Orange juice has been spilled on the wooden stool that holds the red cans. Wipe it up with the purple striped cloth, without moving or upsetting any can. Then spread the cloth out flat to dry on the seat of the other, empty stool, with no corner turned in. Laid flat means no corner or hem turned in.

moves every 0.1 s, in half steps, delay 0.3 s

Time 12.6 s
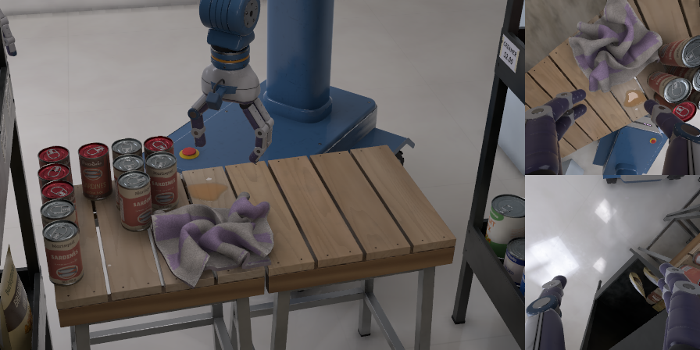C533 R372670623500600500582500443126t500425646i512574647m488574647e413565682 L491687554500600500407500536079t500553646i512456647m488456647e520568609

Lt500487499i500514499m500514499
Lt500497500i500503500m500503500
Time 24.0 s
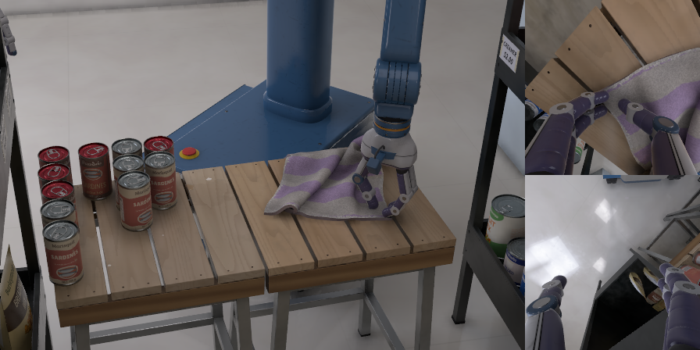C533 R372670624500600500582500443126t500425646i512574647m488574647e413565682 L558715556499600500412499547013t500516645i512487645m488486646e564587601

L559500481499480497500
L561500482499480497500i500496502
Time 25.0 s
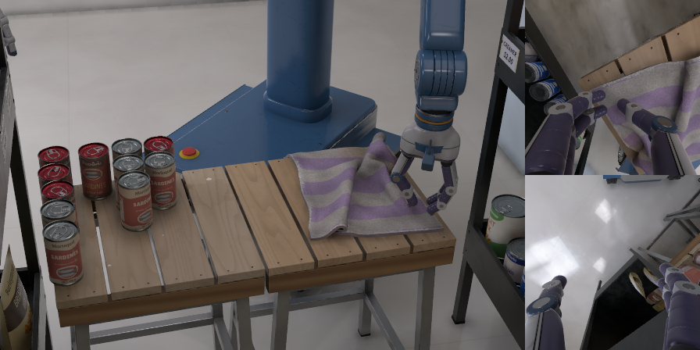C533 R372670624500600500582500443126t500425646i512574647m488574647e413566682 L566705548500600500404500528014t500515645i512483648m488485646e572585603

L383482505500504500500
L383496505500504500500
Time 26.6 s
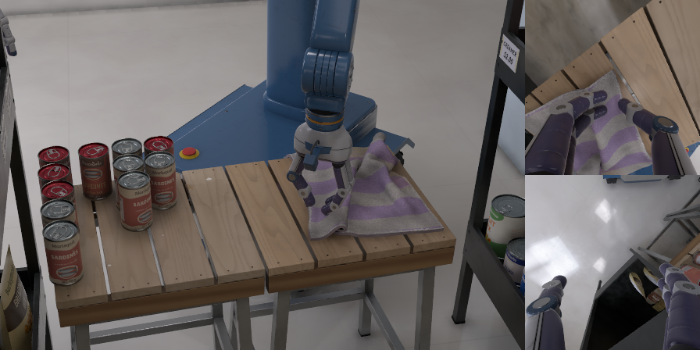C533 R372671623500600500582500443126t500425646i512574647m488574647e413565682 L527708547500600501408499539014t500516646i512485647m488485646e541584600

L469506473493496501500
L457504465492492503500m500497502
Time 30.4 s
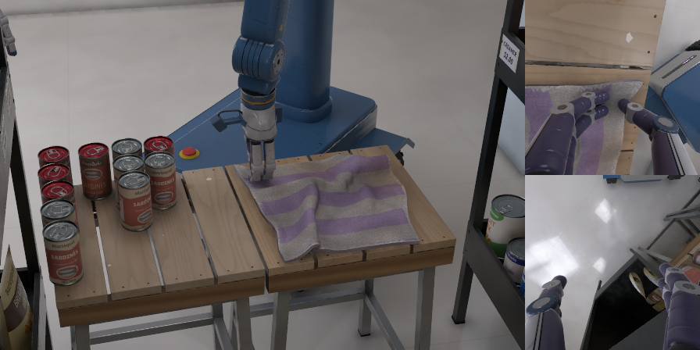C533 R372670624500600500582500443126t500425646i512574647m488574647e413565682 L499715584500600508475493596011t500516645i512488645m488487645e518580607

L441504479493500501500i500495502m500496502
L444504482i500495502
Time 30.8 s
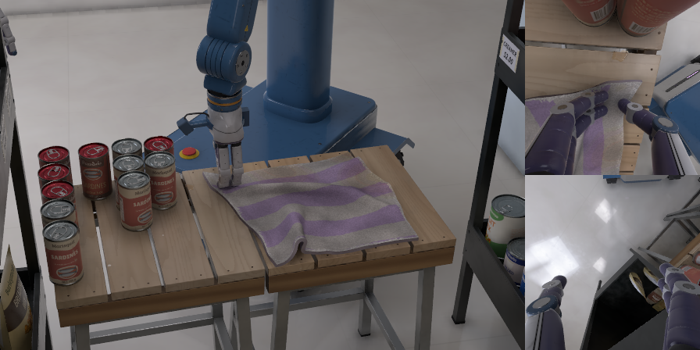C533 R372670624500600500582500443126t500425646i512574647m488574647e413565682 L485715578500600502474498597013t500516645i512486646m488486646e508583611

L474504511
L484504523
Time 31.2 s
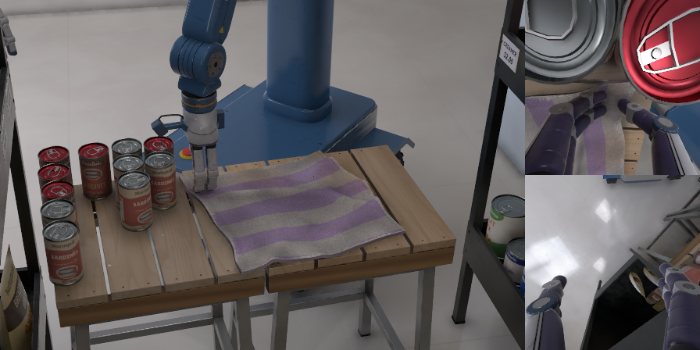C533 R372670624500600500582500443126t500425646i512574647m488574647e413565682 L474715577500600500475500597015t500515645i512483647m488484647e502587615

L515476528501498498500t500501501i500501500
L539450516501494498500t500501500i500502499m500502500
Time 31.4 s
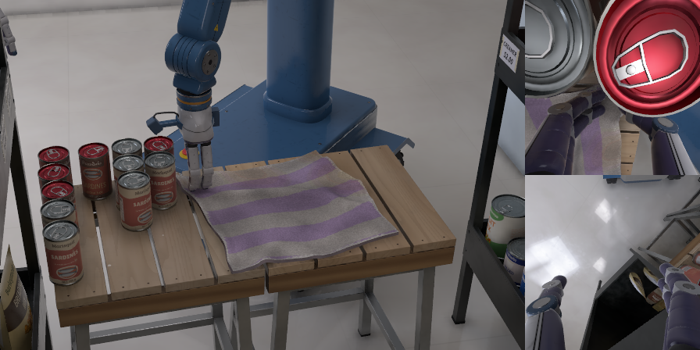C533 R372670624500600500582500443126t500425646i512574647m488574647e413565682 L473715579499600500474500597017t500515645i512481648m488482647e501586615

L563438505503490499500i500503499m500503499
L582440506504488497500i500503499
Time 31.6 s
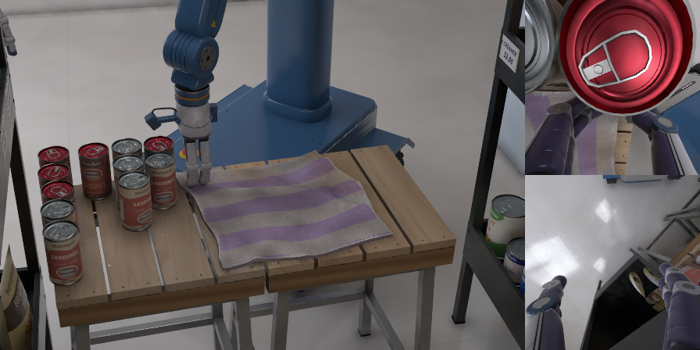C533 R372671623500600500582500443126t500425646i512574647m488574647e413566682 L473714582500600500474500597018t500516646i512481648m488482648e499585617

L598450505505484496500m500502499
L612458506505482496500
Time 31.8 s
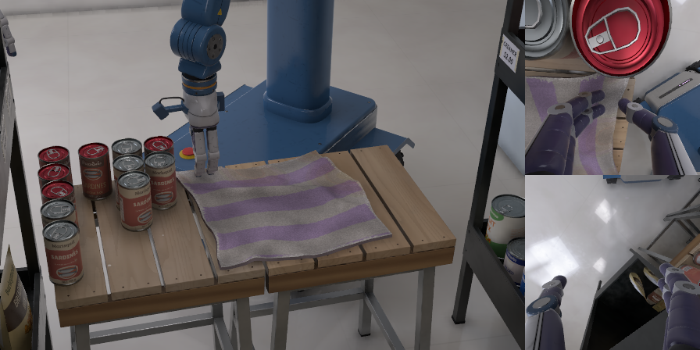C533 R372671623500600500582500443126t500425646i512574647m488574647e413566682 L478709583500600500472500596017t500517646i512482648m488483648e500579617

L616468506505482496500t500499500
L617476508503482495500
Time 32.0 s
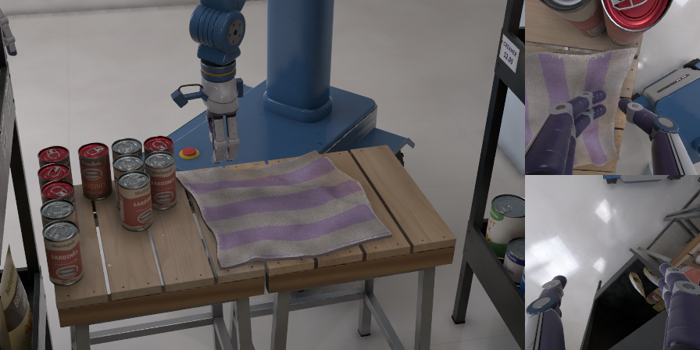C533 R372670623500600500582500443126t500425646i512574647m488574647e413565682 L490701584501600502465499594015t500517646i512484647m488484647e510568614

L602486507500484496500
L581496508499488497500
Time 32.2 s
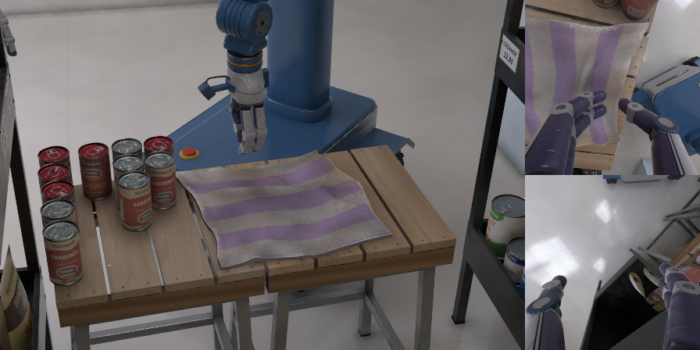C533 R372671623500600500582500443126t500425646i512574647m488574647e413566682 L498699584501600503461497592015t500517646i512484647m488485647e516566612

L571498507497490496500
L568498508497490496500
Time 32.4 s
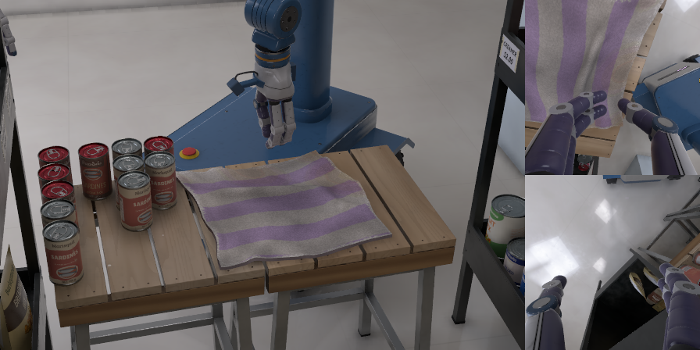C533 R372670623500600500582500443126t500425646i512574647m488574647e413566682 L509697585501600504455496589014t500516646i512484647m488485647e528562608

L569500511496490498500
L569502511496490498500
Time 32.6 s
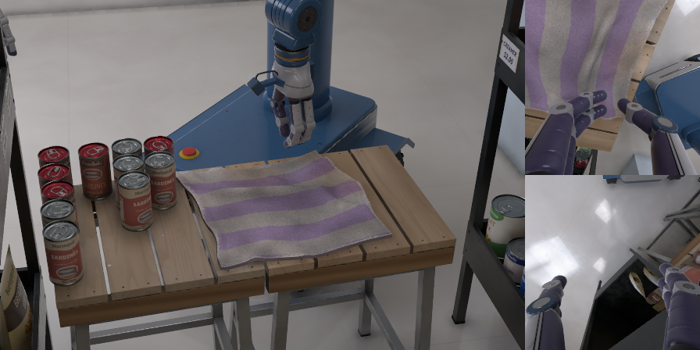C533 R372670623500600500582500443126t500425646i512574647m488574647e413565682 L516697586500600504452496588014t500516646i512484647m488485647e538562606

L568502512496490500500
L562500511496490500500
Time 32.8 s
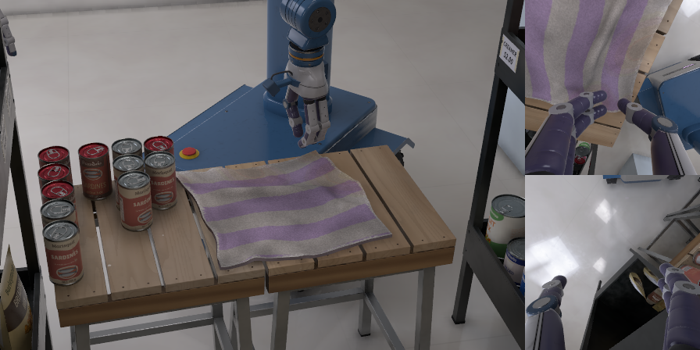C533 R372671623500600500582500443126t500425646i512574647m488574647e413565682 L523697586501600504449497586014t500516646i512484647m488485647e547563605

L541498512
hold
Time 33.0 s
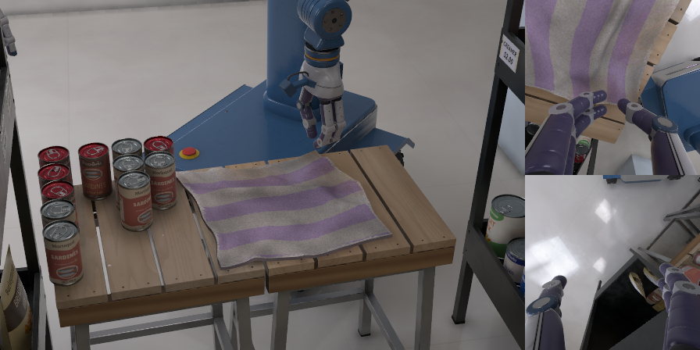C533 R372670623500600500582500443126t500425646i512574647m488574647e413565682 L529698586500600502446498584014t500516646i512484647m488485647e556564605

hold
hold
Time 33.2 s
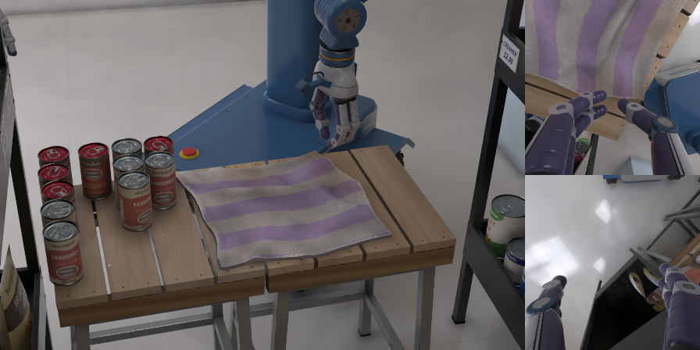C533 R373670623500600500582500443126t500425646i512574647m488574647e413566682 L535698586499600501443499582014t500516646i512484647m488485647e570567607

L487514534509490496500
L467532555520480492500
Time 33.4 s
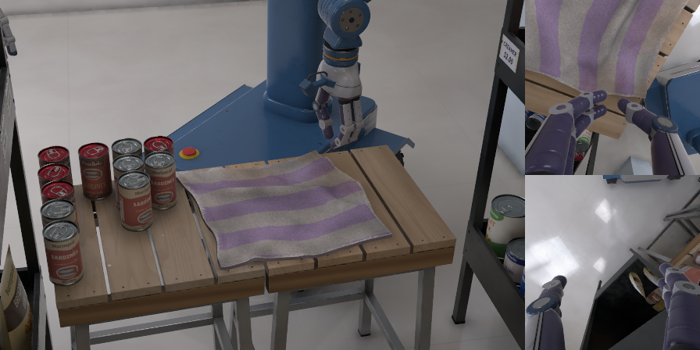C533 R372670623500600500582500443126t500425646i512574647m488574647e413565682 L535698586500600501443499582014t500516646i512484647m488485647e570567607

L464544553520482488500
L471550539515486488500
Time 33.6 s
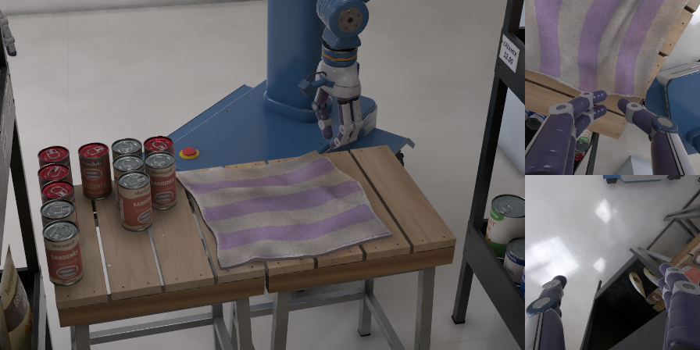C533 R372671623500600500582500443126t500425646i512574647m488574647e413565682 L535698587500600501442499582014t500516646i512484647m488485647e569567607

L485554524510492489500
L499554515505498489500
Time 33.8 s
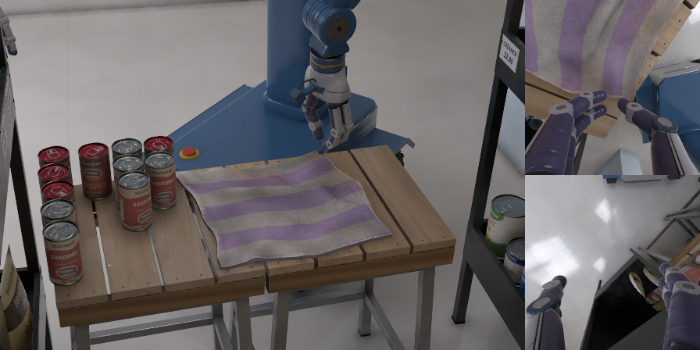C533 R372670624500600500582500443126t500425646i512574647m488574647e413565682 L530703593504599510436495576014t500516646i512484647m488485647e557567604

L515532510501502494500
L528510512497504496500
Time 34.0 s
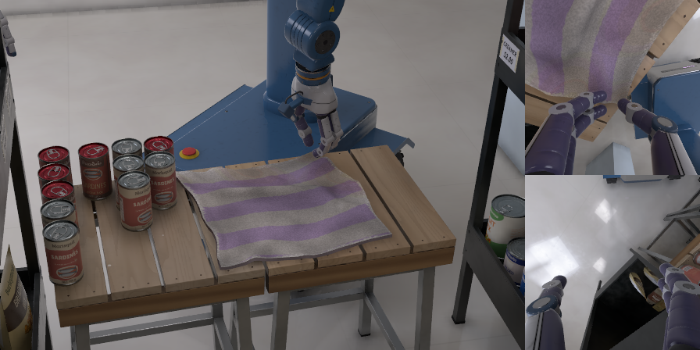C533 R372671623500600500582500443126t500425646i512574647m488574647e413565682 L527709596508598515432494573014t500516646i512484647m488485647e543571603

L537502515495504497500i500499501
L539500516495504497500
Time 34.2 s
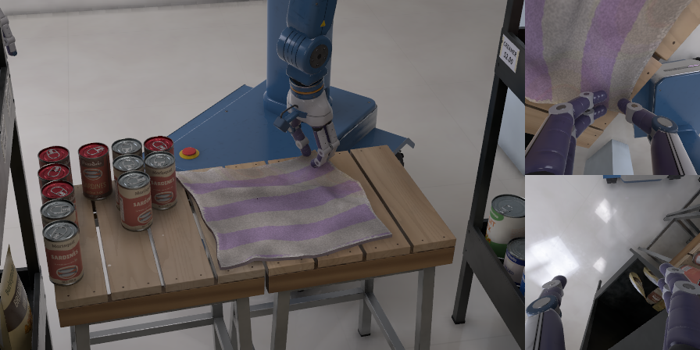C533 R372670623500600500582500443126t500425646i512574647m488574647e413565682 L527715597512598517432496573014t500516646i512485646m488485647e535577602

L539500516495506497500i500495502
L539500516495506497500t500501500i500494503
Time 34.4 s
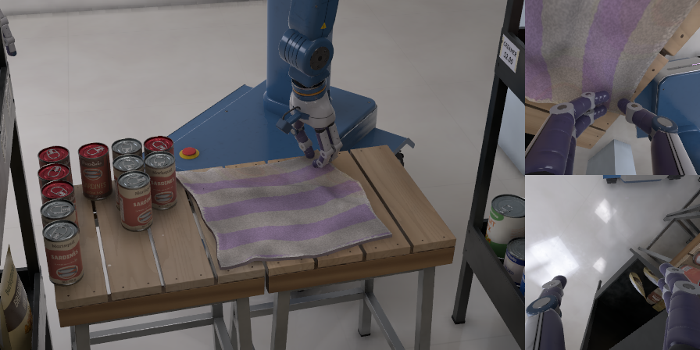C533 R372671624500600500582500443126t500425646i512574647m488574647e413565682 L530715597513598515434498575012t500516646i512489645m488485647e537578602

L539500516495506497500i500493503
L543500517494506499500i500493503
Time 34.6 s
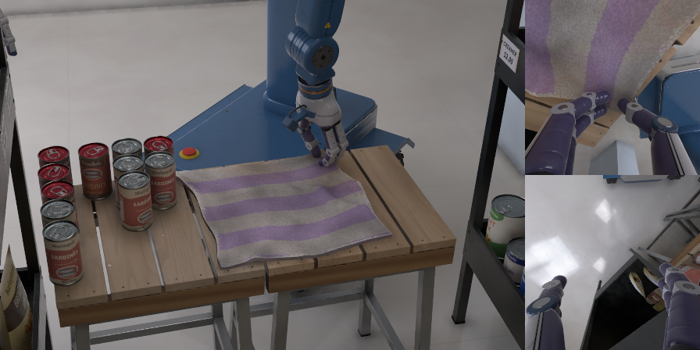C533 R372670624500600500582500443126t500425646i512574647m488574647e413565682 L532715598513598513435499576012t500516646i512489645m488485647e538577602

L553502520496508500500i500493503
L562502520496508503500i500493503
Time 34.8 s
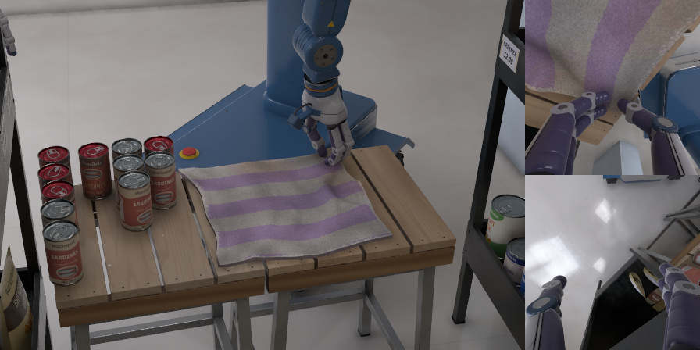C533 R372671624500600500582500443126t500425646i512574647m488574647e413566682 L535715599514598510437501578012t500516645i512488645m488485647e543577601

L567502523499510506500i500493503
L570502522503510511500i500492503
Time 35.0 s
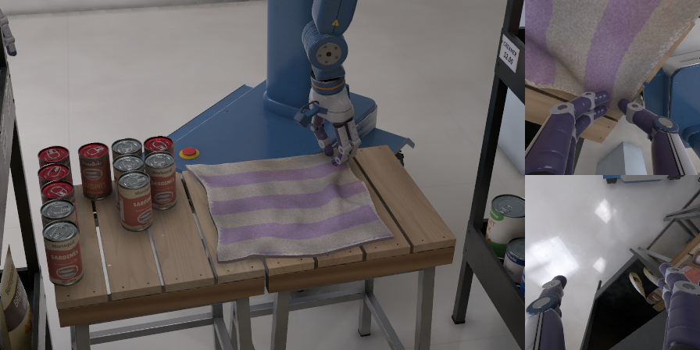C533 R372671624500600500582500443126t500425646i512574647m488574647e413566682 L538715599514599509438502579013t500516645i512487646m488485647e546577601

L570500520505508512500
L566494516506506510500i500492503
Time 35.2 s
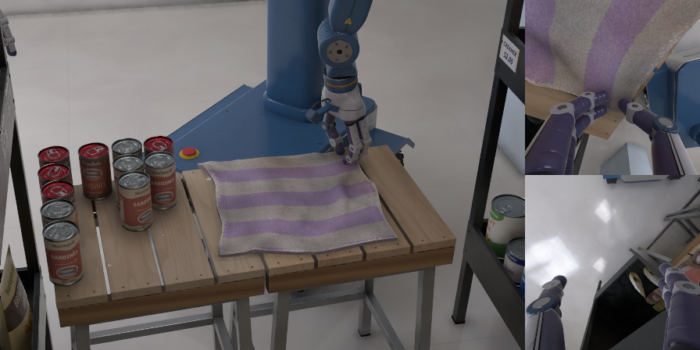C533 R372671624500600500582500443126t500425646i512574647m488574647e413566682 L544715601512599507441501581013t500516645i512487646m488485647e555578601

L548468498504500497500
L526438471500490487500i500492503
